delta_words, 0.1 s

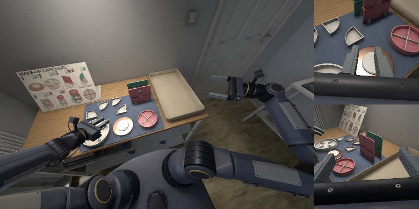R 278 365 385, -93 13 35, 34 -6 94, 110. L -288 513 268, 34 49 80, 92 1 -40, 26. Base. Camera 689, 0 81 59, 100 0 0

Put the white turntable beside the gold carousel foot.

R right 0 L left 7 down 20 tipnear 6 ccw 7 tipleft 1 B500500500
